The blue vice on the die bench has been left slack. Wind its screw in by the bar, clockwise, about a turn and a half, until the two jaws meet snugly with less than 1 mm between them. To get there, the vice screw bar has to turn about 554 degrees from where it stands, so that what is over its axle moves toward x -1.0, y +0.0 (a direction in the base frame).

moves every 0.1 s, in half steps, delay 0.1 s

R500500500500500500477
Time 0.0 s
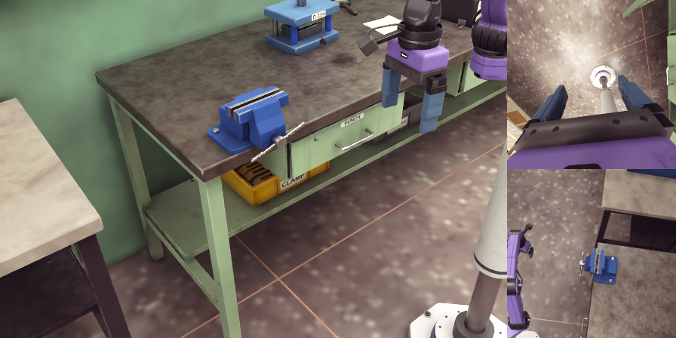C537 R563618440498600496460503592094e608537488

R492504507503502505500
R482512520505506513460
R472520531510510520460
R463524540513514525460
R459526545515516529500
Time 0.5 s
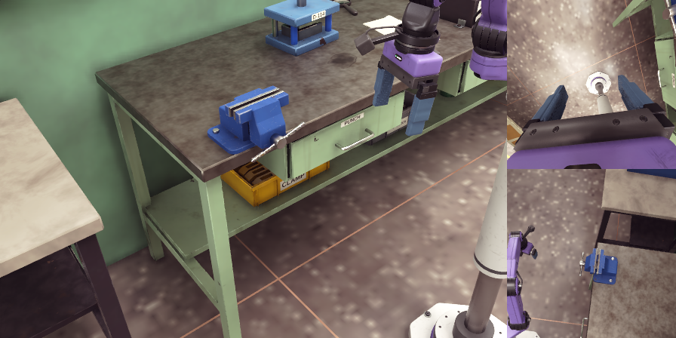C537 R558621446487599502465494594094e609537488

R456526547514516531500
R458526546514516531460
R459526548515516529460
R458526546515516529460
R459526548516516530460
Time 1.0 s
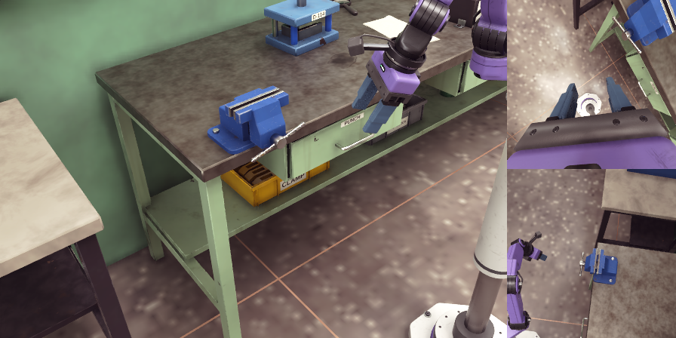C537 R546629459462590519485474595054e607538487

R460524547516516530460
R460522547514516531484
R460522547514516531500
R460524547514516531500
R462524546516516530500
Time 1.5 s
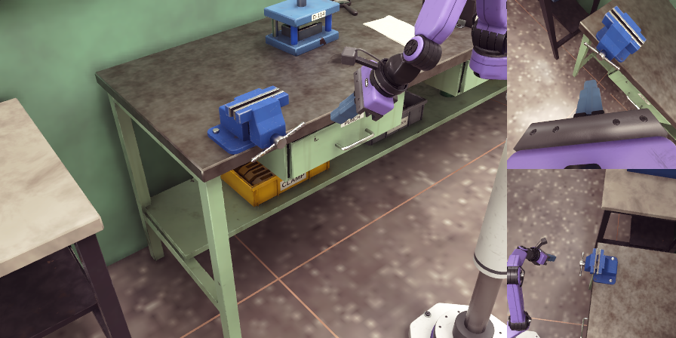C537 R535636472442572538509459591000e600542481

R462522546516516530500
R462522546514516531500
R463522548513516530500
R469520542511514526500
R474516534511512522500
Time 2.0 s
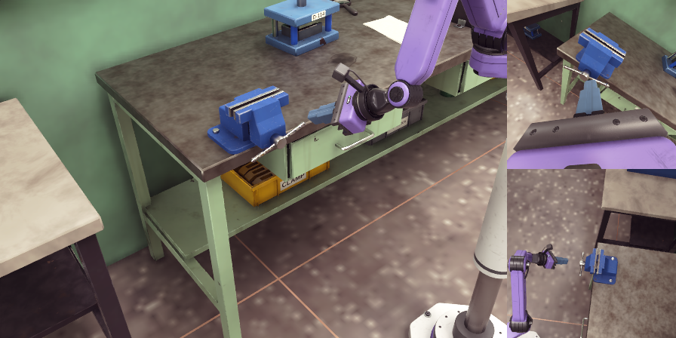C537 R525642485432548556534453582000e587553473

R482510525507508516500
R492506514503506510500
R496502505502502503500
hold
hold
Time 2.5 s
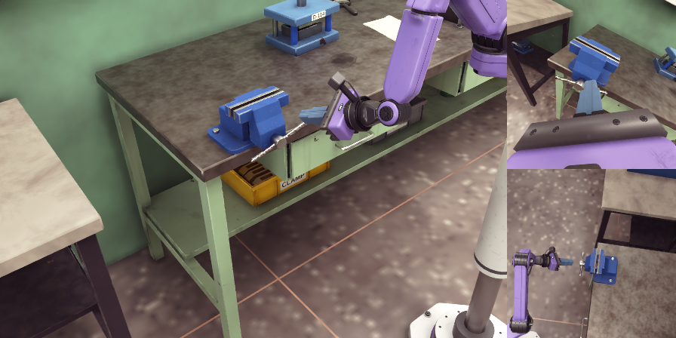C537 R521644489431537562544454577000e580560470

R499502503
R494508513
R487516524e477508504
R479524538e464516510
R472532547
R470532548
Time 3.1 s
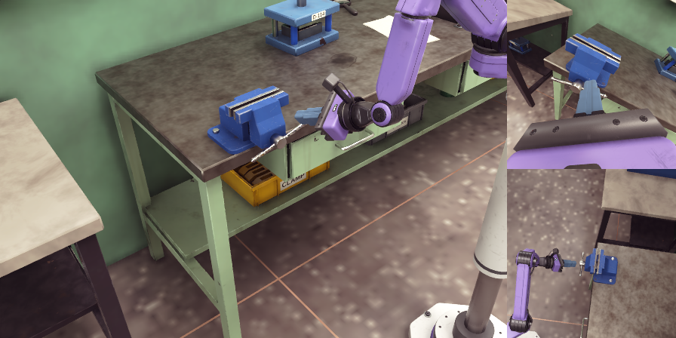C537 R518648495431537562544453577000e575562472

R473530541e465524523
R491528531
R507526519
R514528515
R514534512e480526491
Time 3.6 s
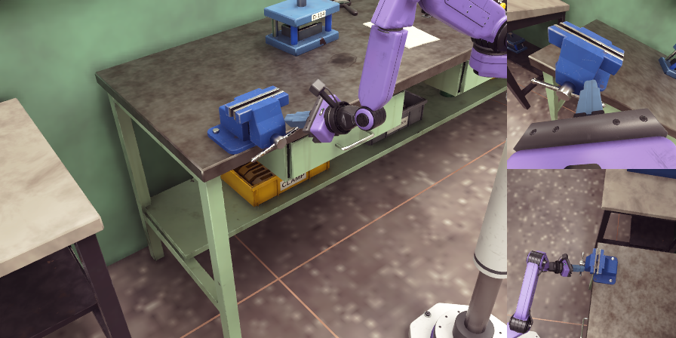C537 R514656505431538562544454577000e568569477

R513552511
R509568507
R496574498
R481572483
R464560470
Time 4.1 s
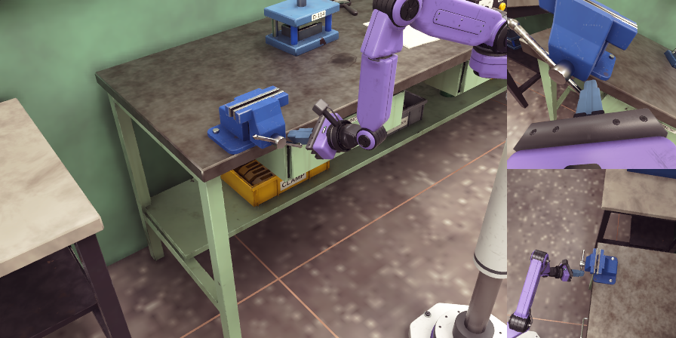C537 R515670506431537562544454577000e561582474

R449544461
R439524452
R435504450
R438478451
R446456456
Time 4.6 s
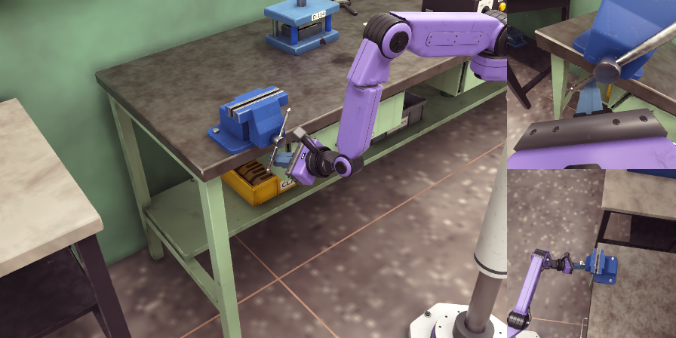C537 R502679497431537563544453577000e557592469

R456438466
R467424480
R484416493
R507418508
R525426522
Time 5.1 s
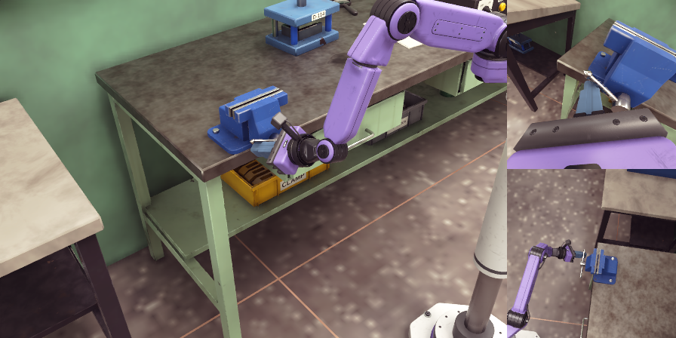C537 R494664491431539562543454577000e560581469

R539442535
R552462544
R560478550
R561506552
R559528549
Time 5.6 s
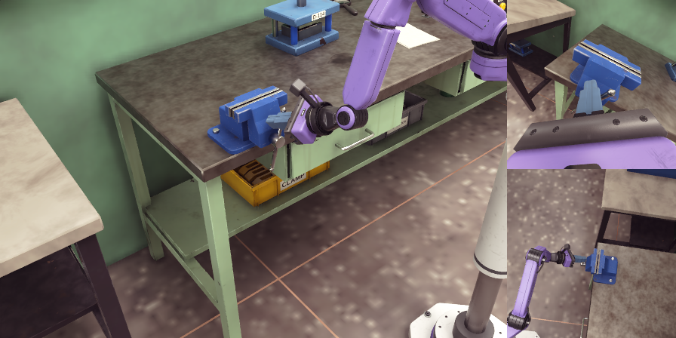C537 R505651499430538561543454578000e567567475

R551548542
R537566531
R523578519
R506582506
R486576488
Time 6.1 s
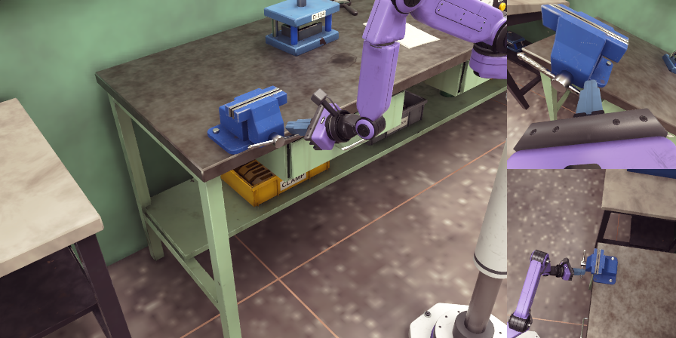C537 R514664507430537561544454577000e562576476

R469566474
R455550464
R444532457
R437510449
R438488451
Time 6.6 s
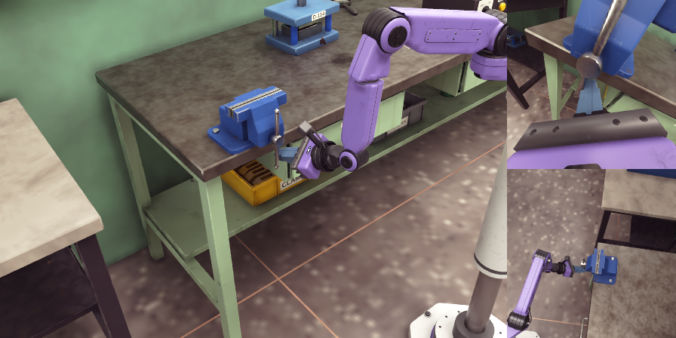C537 R505679501431537563545454576000e557592472

R447472457
R461464470
R472468480
R481474488
R490482494
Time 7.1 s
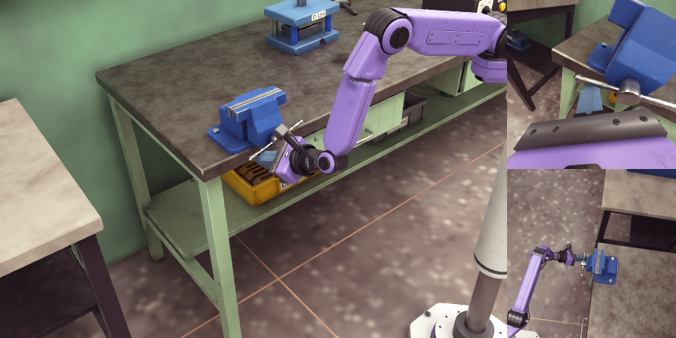C537 R494673493431538562544454577000e557589469

R492486495
hold
R496494498
hold
hold
R512494488
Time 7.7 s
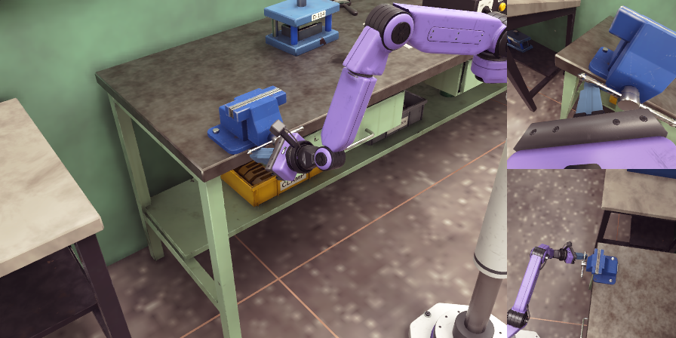C537 R493671492431538562544454577000e558588469

R526490477500500500536
R540472465495500496500
R544452465491500489540
R538428466487500487540
R529414474486500485540
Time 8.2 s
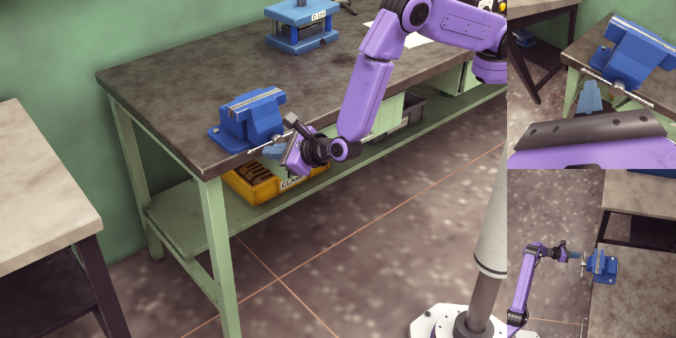C537 R501662484433544559541455579000e563578465

R518408487486500485540
R508404498486500485540e554418544
R501404509487502482540
R497408514488502484540
R495428515490500487533
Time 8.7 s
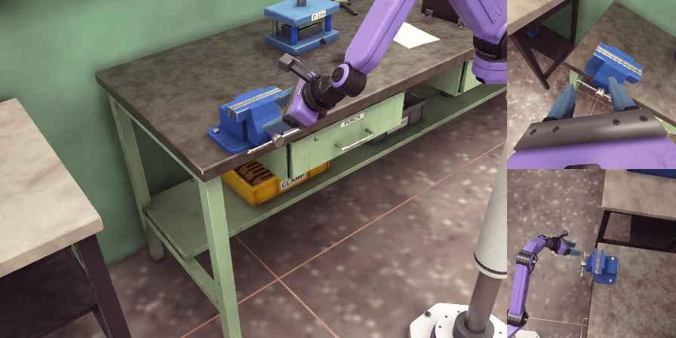C537 R504636483441562553535461585074e578554473

R497452514493498492500
R498476508
R499494503499500498500
hold
hold
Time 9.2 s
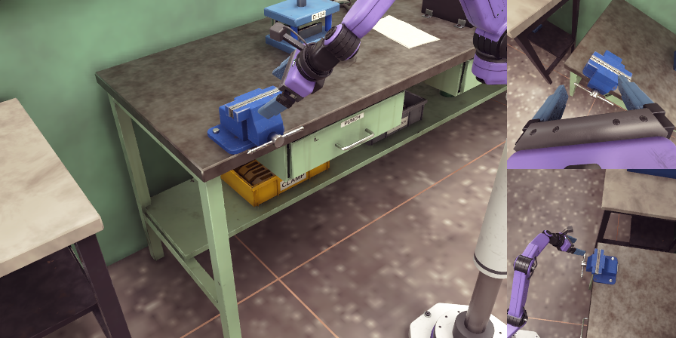C537 R504627485445567549532463587094e584547479

hold
R500500500
hold
hold
hold
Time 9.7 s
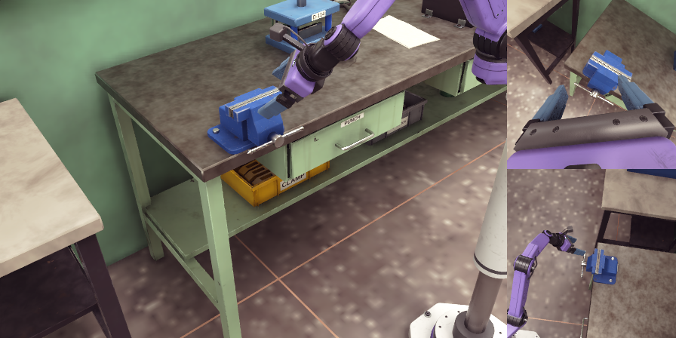C537 R504627485445567549532463587094e584547479

hold
hold
hold
hold
hold
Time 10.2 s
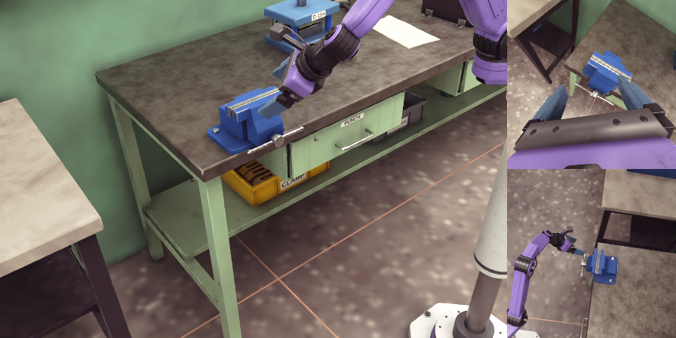C537 R504627485445567549532463587094e584547479

done
